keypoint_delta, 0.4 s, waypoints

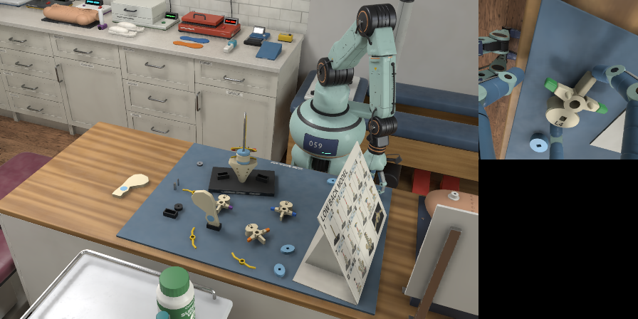R 508 1022 1331, -2 100 -3, -50 -4 -86, 91, tips 0 -53 147, 49 25 147, -47 24 146. Base. Camera 1054, 2 57 82, 100 -3 0

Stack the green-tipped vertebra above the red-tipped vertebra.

R468423494479499494517500509t500500500i490498500m510498499 B500500500
